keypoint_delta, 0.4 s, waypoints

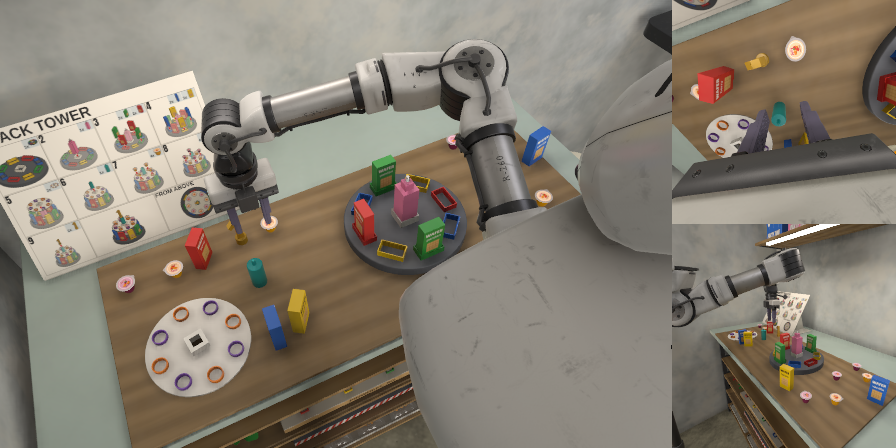R -193 728 588, 0 100 0, 93 0 37, 44. Base. Camera 862, -4 78 62, 100 6 0

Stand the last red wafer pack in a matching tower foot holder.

R396517502492498531501500470
